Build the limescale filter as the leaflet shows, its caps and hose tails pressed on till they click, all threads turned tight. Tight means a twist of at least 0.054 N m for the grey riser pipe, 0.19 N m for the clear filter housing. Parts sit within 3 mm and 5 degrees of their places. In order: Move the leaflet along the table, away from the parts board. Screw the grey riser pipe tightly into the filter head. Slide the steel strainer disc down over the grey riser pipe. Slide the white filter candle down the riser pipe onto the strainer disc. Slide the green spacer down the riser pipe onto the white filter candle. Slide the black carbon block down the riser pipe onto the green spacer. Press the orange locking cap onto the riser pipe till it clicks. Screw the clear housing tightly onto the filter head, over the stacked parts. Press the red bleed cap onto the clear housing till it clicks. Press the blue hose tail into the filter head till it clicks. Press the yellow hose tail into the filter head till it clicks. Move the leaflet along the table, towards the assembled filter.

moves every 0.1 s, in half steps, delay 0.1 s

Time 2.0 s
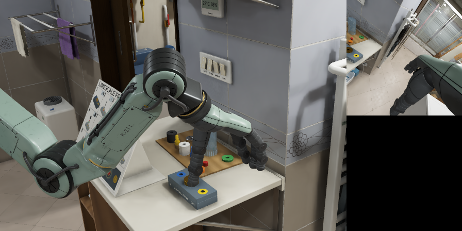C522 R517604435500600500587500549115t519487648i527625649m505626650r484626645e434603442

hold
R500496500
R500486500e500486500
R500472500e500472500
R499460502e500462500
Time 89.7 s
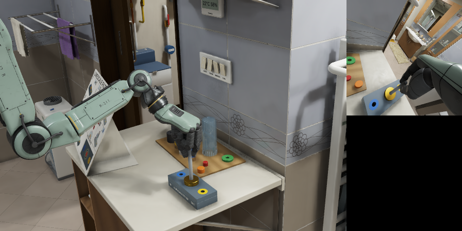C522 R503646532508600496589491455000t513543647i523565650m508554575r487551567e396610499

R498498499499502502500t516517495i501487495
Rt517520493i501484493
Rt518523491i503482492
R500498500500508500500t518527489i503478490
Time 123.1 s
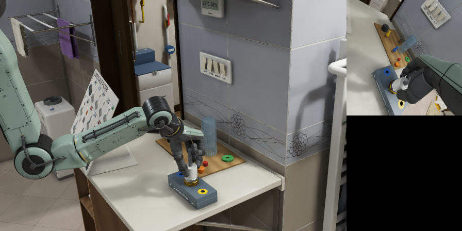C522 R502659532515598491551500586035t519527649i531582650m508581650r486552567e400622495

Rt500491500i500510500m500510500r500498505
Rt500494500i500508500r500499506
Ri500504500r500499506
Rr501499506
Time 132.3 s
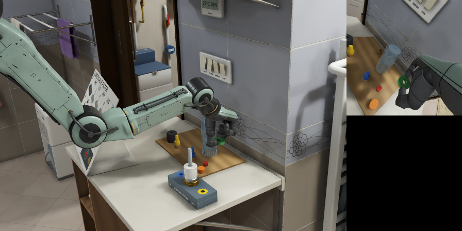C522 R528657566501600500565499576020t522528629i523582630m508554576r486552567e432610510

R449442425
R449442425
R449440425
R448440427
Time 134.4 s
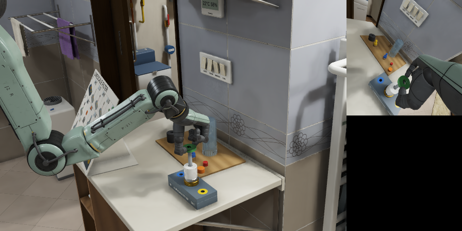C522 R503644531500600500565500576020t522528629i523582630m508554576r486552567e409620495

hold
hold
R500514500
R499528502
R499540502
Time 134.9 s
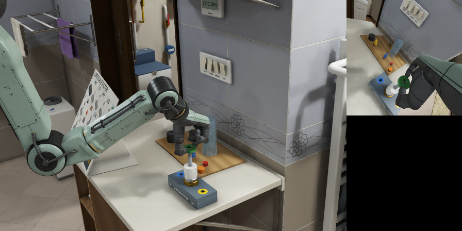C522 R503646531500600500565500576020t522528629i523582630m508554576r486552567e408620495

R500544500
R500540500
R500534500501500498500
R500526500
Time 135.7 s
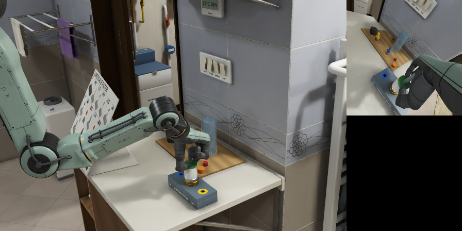C522 R503658531500600500565500576020t522529629i523582630m508554576r486552567e404621495

hold
Rt500503499i500497499
Rt500500499i500499500
Rt500499500i500501500
hold
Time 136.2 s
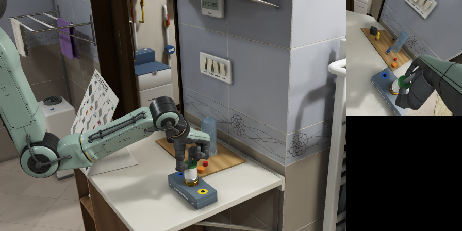C522 R503658531500600500565500576021t522528629i523583630m508554576r486552567e404621495

Rt500499500i500501500
Rt500498500i500501500
Rt500494501i500505500m500500501r500500501
Rt499494500i499506500m500499506r500498505
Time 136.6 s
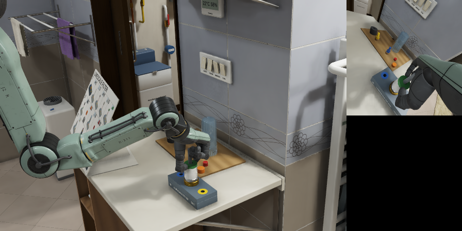C522 R503659531500600500565500576024t522526629i523585631m508554576r486552567e404621495

Rt499497500i499504500m500498509r500499506
Rt500500499m500498509r500499506
R500484500m500500507r500499506
R500456500t500501500m500501505r500498505
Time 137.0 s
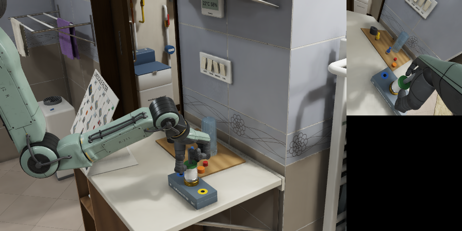C522 R503658531500600500565500576029t522522629i522590631m508551585r486551574e404621495

R500432500r500498504
R500420500
R500422500
R500432500r500500501
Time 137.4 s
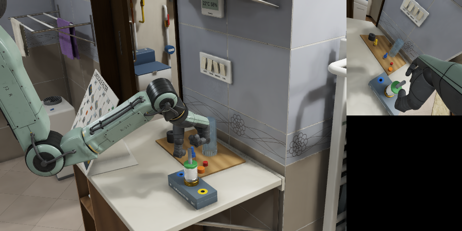C522 R503643531501600500565499576029t522523629i522590631m508553589r486548579e408620495

R500454500
hold
R500496500
hold
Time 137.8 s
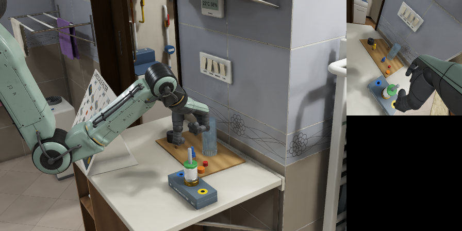C522 R503635531500600500565500576029t522523629i522590631m508553589r486548580e412619496

hold
Rt500500501i500501502m500500501
Rt501495509i500508511m499501514
Rt502483518i502521518m498517541
Rt501471517i506529515m499544554
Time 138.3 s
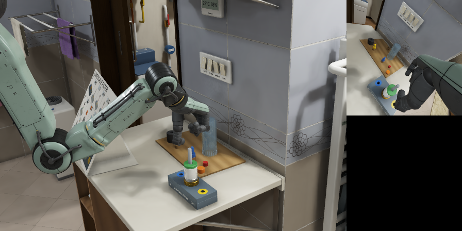C522 R503635531500600500565500576032t522522632i521593635m508552593r486548580e412619496

Rt498472509i508523506m501568542
Ri507511501m502549520
Rt497492499i504504500m501531503
Rm501512499
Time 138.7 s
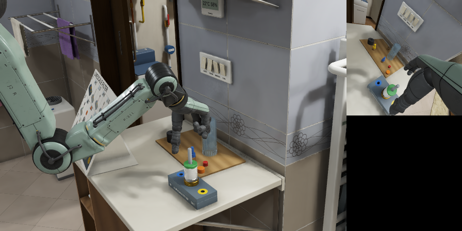C522 R503635531500600500565500576113t521489648i530624649m508617651r486548580e412619496

Ri500501500m500507499
R497504515500498500500t499504501i500496500m500495500
R495510540500494500500t500508501i500492500m500489500
R490516565500492500500t500510501i500490500m500488500
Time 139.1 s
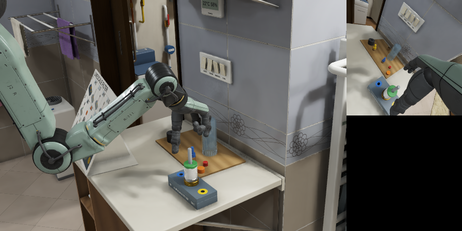C522 R503636534500600500564500577113t519489648i530621650m508622650r486548580e412619496

R486520587500490500500t500511500i500490500m500490500
R484522597500488500500t500510500i500490500m500490500
R484520597500488500500t500511500i500490500m500489500
R485520595503488499500t500511500i500490500m500489500
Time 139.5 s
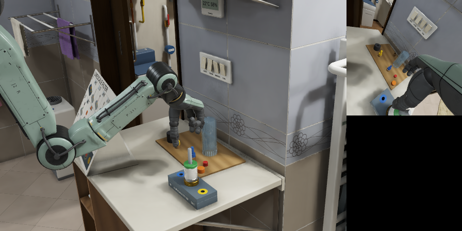C522 R500640553500600499558501582085t520503649i530608650m508607650r486548580e412619500

R485522595503488499500t500511500i500490500m500489500
R484524597501488498500t500510500i500489500m500490500
R483522599501488498500t500509500i500495500m500495500
R484522597502488501500t500503500i500495500m500497500
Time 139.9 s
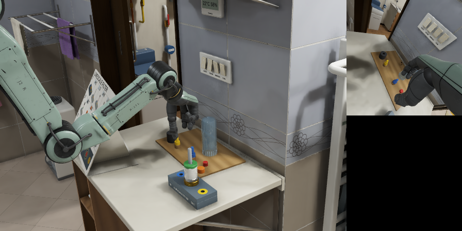C522 R497645571500600500551500586062t520515649i530596650m508595650r486548580e414618507

R485522595502488501500t500502500i500498500
R484522597503488499500m500498500
R485522598503486499500t500505499i500497499m500496499r500500498
R485522598503486499500t500500499i501500500m501500500r501500500
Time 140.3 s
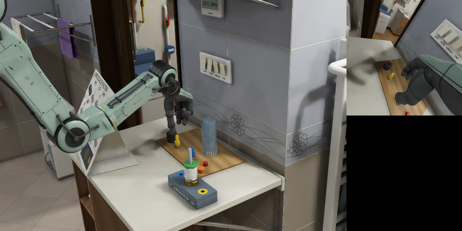C522 R493650595499600499541501591053t520519649i530592650m508591650r486548580e418615515

R484522597501488498500t500501500m500501500
R484526593501488498500t500499501i500501501r500500501
R488532588503488499500
R491540568503490499500
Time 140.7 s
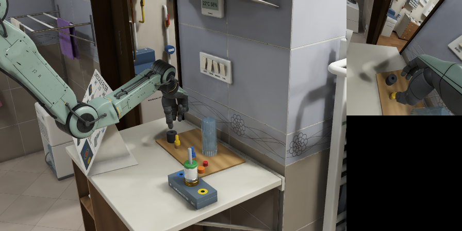C522 R489656616500600499532501595052t520521649i531592650m508592650r487548580e422610526

R495544537503492499500
R498536513503494499500
R499518502
hold
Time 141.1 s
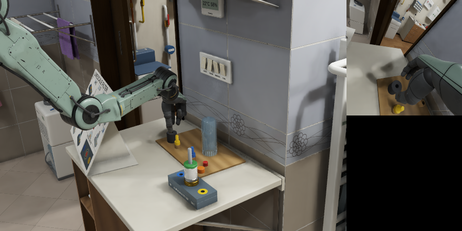C522 R488664624500600500527500596052t520521649i531592650m508592650r487548580e425606532

hold
hold
hold
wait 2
R494516501
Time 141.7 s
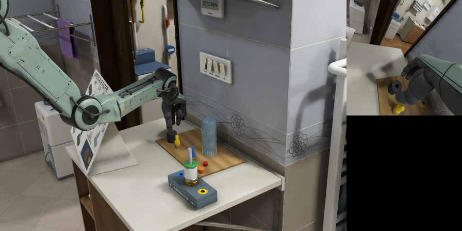C522 R488664624500600500527500596052t520521649i531592650m508592650r487548580e425607532

R489532505
R492536504
R497530501
R500524500
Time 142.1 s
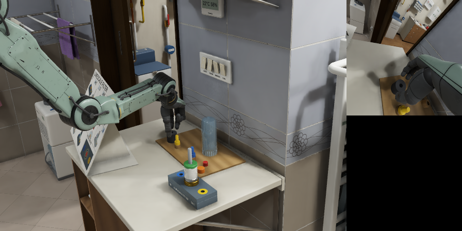C522 R487669624500600500527500596052t520521649i531592650m508592650r487548580e424607532

R500516500
R500508500
hold
hold
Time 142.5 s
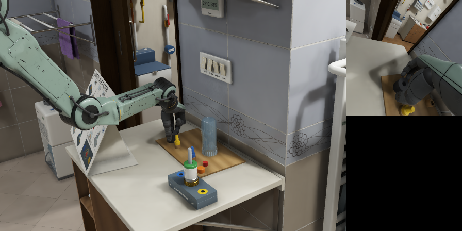C522 R487673624500600500527500596052t520521649i531592650m508592650r487548580e424607532

Rt500503499i500497499m500499500
Rt500506499i500494499m500495500
hold
Rt500504500i500496500m500495500
Ri500497500m500495500
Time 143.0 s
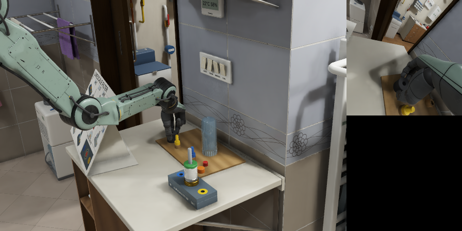C522 R487673624500600500527500596042t520526648i531586649m508587650r487548580e424607532

Rt500503500i500497500m500495500
Rt500503500i500496500m500495500
Rt500503500m500495500
Rt500499500i500497500m500495500
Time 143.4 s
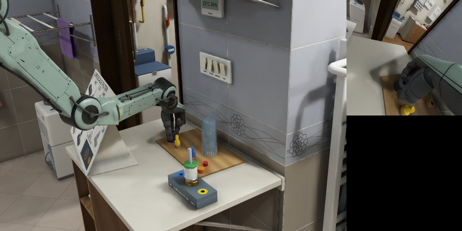C522 R487673624500600500527500596034t520528649i531582650m508581650r487548580e424607532

Rt500502500i500501500m500499500
Rt500508499i500499500m500499499r500500498
Rt501513497i499497499m500498498r500500496
Rt500506499i500498500m500498499
Rt500506499i500497499m500496499r500500496
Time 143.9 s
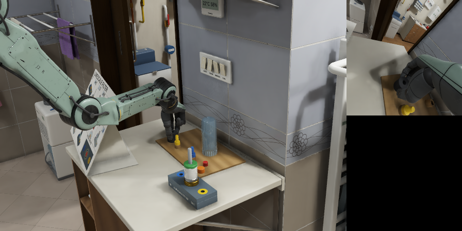C522 R487673624500600500527500596032t520530648i531582650m508581650r487548578e424607532

Ri500496499r500500497
Rt500508499i499495499m500495499r500500497
Rr500501497
R500498500t500509498i499495499m500495498r500501497
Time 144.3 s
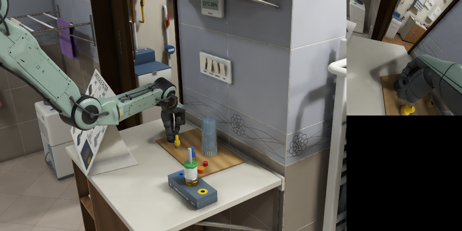C522 R487673624500600500527500596032t520530649i531582650m508580650r487548573e424607532

R500490500t501510498r500501497
R499478497r500501497
R501458496m500495499
R501440491500504500500r500501498
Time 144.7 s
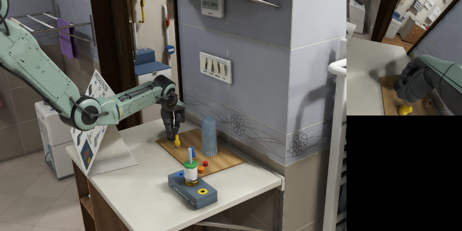C522 R487670624500600500527500596032t520530649i531582650m508580650r487550569e424607532

R504424476500506500500t501511497i500494499m500494498r500502499
R507418457499506502500t501512497
R510426437499508502500i499494499
R514440421499508502500
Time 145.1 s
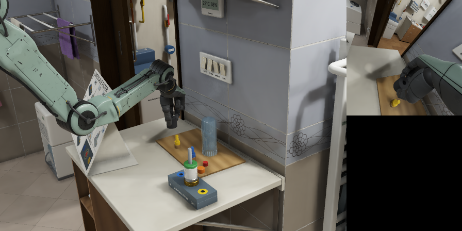C522 R488653617500600501531499595031t520530648i531581650m508580650r486552568e422609528

R517456408499506502500
R518466404497506501500
R517472401497506501500
R517472401499506502500
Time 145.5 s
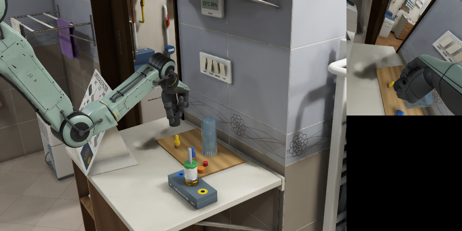C522 R491644598500600501536499593031t520530648i531581650m508580650r486552568e420613519

R519474402499506502500
R519474402497506501500
R518472400497506501500
R517472401499506502500
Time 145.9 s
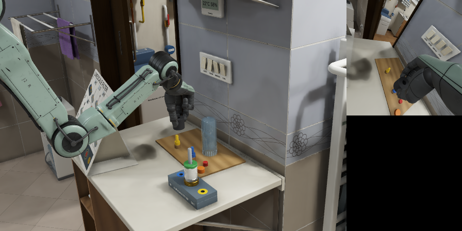C522 R495638576500600501541499591031t520530648i531581650m508580650r486552568e418616510

R519472402499506502500
R517472401497506501500
R518472400497506501500
R517474401499506502500
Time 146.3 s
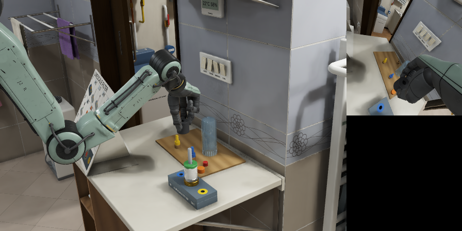C522 R499631555500600501545499589031t520530648i531581650m508580650r486552568e418617503

R519478402499506502500
R517488408497508501500
R513514437497506501500
R507536468499504502500
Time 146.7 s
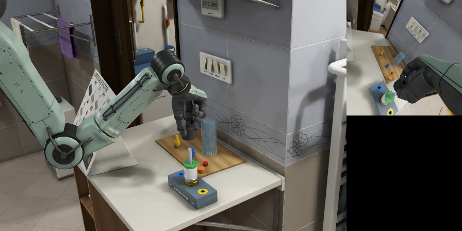C522 R502628534500600501550499587031t520530648i531581650m508580650r486552568e420617497

R502528489
hold
R500500500
hold
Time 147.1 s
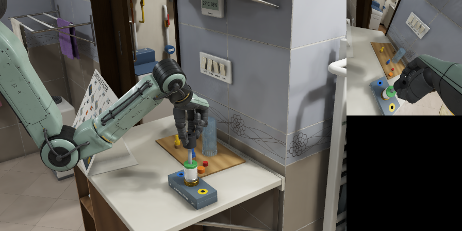C522 R503632532499600501550500586031t520530648i531581650m508580650r486552568e418618495

hold
hold
hold
R498506499
R498512499
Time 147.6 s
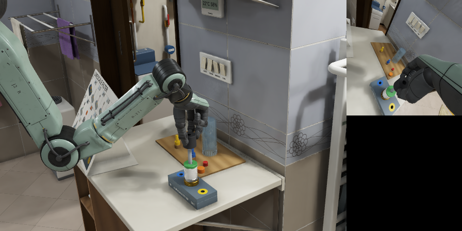C522 R503633532500600500550500586031t520530648i531581650m508580650r486552568e418618495

R498514499
R498512499
R498508499
R500502500
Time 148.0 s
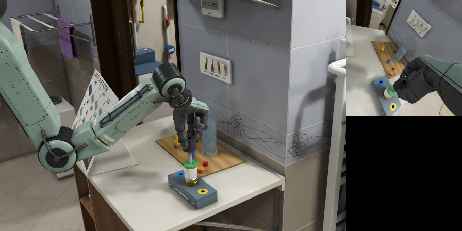C522 R502635532499600500550500586031t520530648i531581650m508580650r486552568e416618495

hold
hold
R500516500
R500534500
R500546500
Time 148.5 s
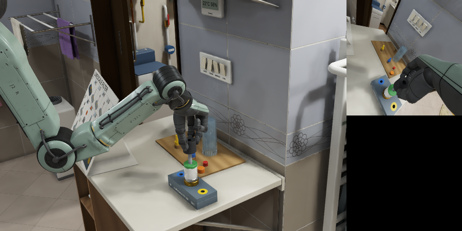C522 R503638532499600500550500586031t520530648i531581650m508580650r486552568e416618495

R500546500
R500536500
R500522500
R500510500
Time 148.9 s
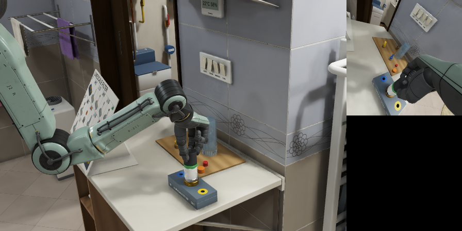C522 R503647532499600500550500586031t520530648i531581650m508580650r486552568e412619495

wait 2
Rt500506499i500497499m500497499
Rt500499500i500499500m500499500
Ri500501500m500501500
hold
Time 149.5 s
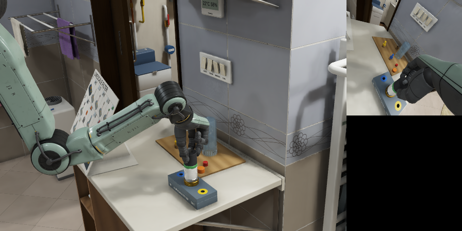C522 R503647532500600501550500586032t520529648i531581650m508580650r486552568e412619495

Rt500500499i500502500m500502500
Rt500499500
Rt500495500i500505500m500506500r500500501
Rt500492500i500508500m500510500r500498505
Rt500494500r500499506
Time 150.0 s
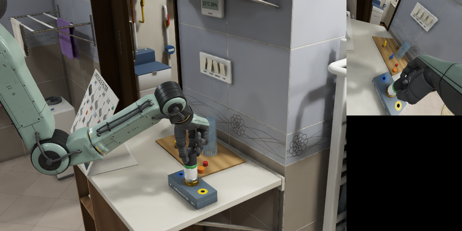C522 R503647532499600500550500586038t520527648i531585650m508583650r486552568e412620495

Rr500499506
Rr500499506
Rr500498505
R500486500r500498504
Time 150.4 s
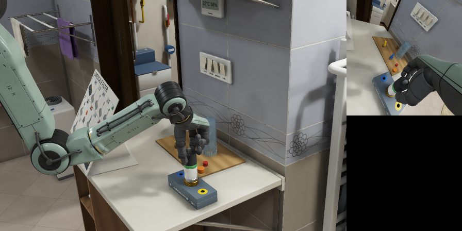C522 R503647532499600500550500586052t520521648i531591650m508592650r487550575e412620495

R500462500
R500446500
R500446500
R500462500
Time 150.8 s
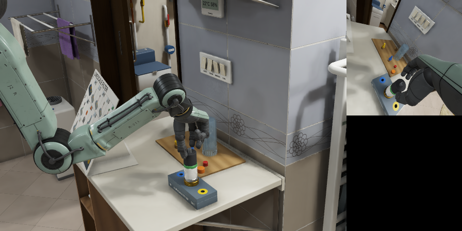C522 R503641532500600500550500586052t520521648i531591650m508592650r487548579e414619495

R500482500500500500500
hold
hold
hold
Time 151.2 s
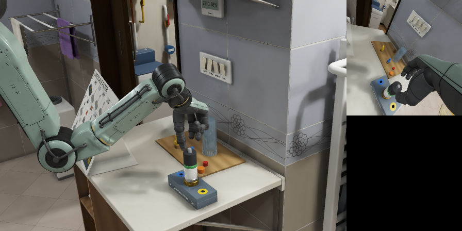C522 R502635532500600500550500586052t520521648i531591650m508592650r487548579e416618495

R502486504500512500500t500503500i500497500m500497500
R504472508500524500500t500505500i500495500m500495500
R504478515500530500500i500495500m500495500
R506494523500534500500t500504500i500495500m500495500
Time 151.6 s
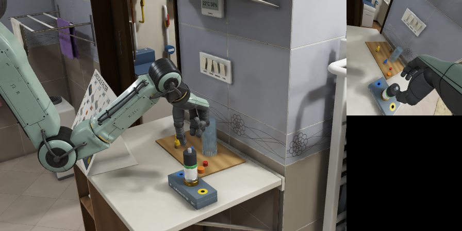C522 R503632533500600500560500580045t520524648i531588650m508588650r487548579e416618496

R510512535500534500500t500503500i500497500
R513526542498532499500t500499500i500501500m499500500
R515536543498532499500t500503500i500498500m500498500
R513538545501534498500t499500500i500499500m500499500
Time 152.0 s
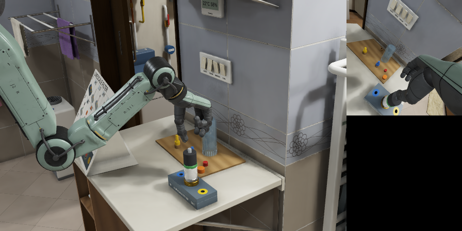C522 R506635541499600500579501562040t520526648i531585650m508585650r487548579e413619499

R513538545501534498500t500501500i500499500
R513540542500532500500t500506499i500497499m500497499r500500499
R513542538500532500500t500501500i500501500m500501500r500500501
R513542535501534498500i500501500
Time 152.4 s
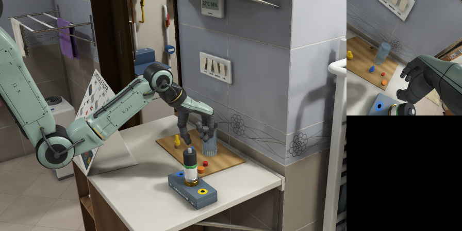C522 R509644550499600500592501540034t520530648i531582649m508582649r487548579e411619502

R509544530499534497500r500500501
R507546526499532497500
R506548523501532498500
R507550519500534500500
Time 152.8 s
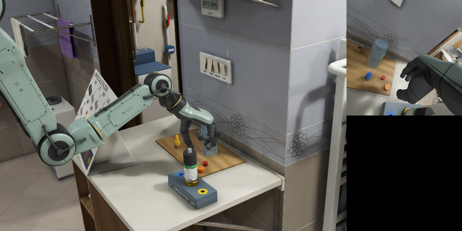C522 R511654556500600500599500516037t519528648i531584650m508584650r487548580e410619505

R506554513500534500500
R502554511500532500500
R500550507500528500500
R501540503500524500500
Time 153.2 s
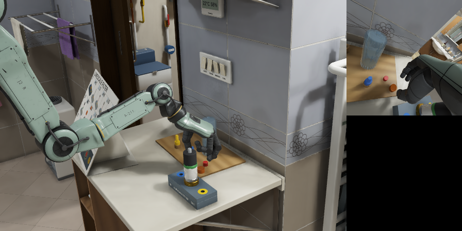C522 R512665559499600500600501490037t519528648i531584650m508584650r487548580e411618509

R500522500500514500500
R500506500
hold
hold
hold
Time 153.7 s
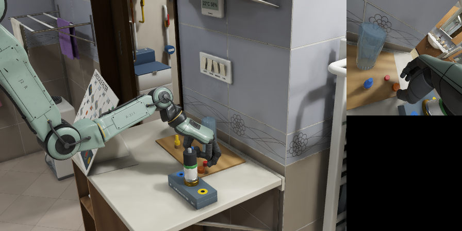C522 R512669560499600500598501482037t519528648i531584650m508584650r487548580e412618511

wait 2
R500520507
R501538513
R501538510
R499526504
